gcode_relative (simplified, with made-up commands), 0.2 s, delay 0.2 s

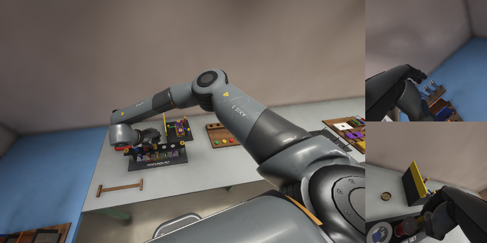R 504 19 170, -4 -9 -100, 59 -80 5, 11, tips 16 31 123, 24 57 124, 6 60 124, -14 43 56. L 346 602 356, 0 1 -100, -23 -97 -1, 96, tips 17 13 122, 29 -106 123, 6 -107 125, -18 -107 121. Base. Head -17 48. Camera 125 -23 721, 64 -20 -74, -30 -95 0

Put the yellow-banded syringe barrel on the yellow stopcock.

T1 G91 G1 X0.2 Y-0.4 Z-7.3 A0.0 B0.0 C0.0 S0.0
